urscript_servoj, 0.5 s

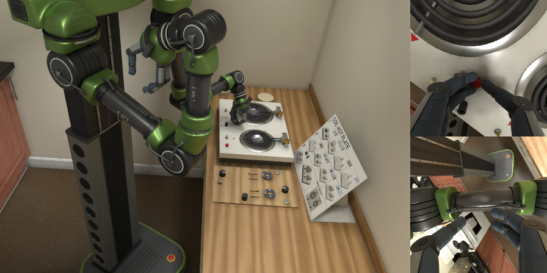R joints -1 61 119 -1 112 1, 303 -214 1597, -47 -1 -88, 88 0 -47, 40, tips 0 -29 145, 12 28 146, -12 28 146. L joints 78 6 86 38 -96 85, 226 613 947, -3 1 -100, 94 -33 -3, 6, tips 0 13 145, 12 -11 147, -12 -10 147. Torso joints 825. Base. Camera 830 -824 2049, -38 69 -62, 85 52 6
servoj([-0.0209, 1.0701, 2.0685, -0.0136, 1.9612, 0.0105]) # right
rq_move(174) # right
set_thumb([0.000, -0.029, 0.145]) # right
set_index([0.012, 0.028, 0.146]) # right
set_middle([-0.012, 0.028, 0.146]) # right
servoj([1.3698, 0.1041, 1.5056, 0.6640, -1.6816, 1.4897]) # left
rq_move(242) # left
set_thumb([0.000, 0.013, 0.145]) # left
set_index([0.012, -0.011, 0.147]) # left
set_middle([-0.012, -0.010, 0.147]) # left
set_torso([0.825])
set_base([0.000, 0.000, 0.0000])

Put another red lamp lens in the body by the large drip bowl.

servoj([1.3995, 0.1034, 1.5674, 0.6680, -1.7479, 1.5041]) # left
rq_move(255) # left
set_thumb([0.000, 0.008, 0.143]) # left
set_index([0.012, -0.008, 0.145]) # left
set_middle([-0.012, -0.004, 0.144]) # left
set_base([0.000, 0.000, 0.0005])
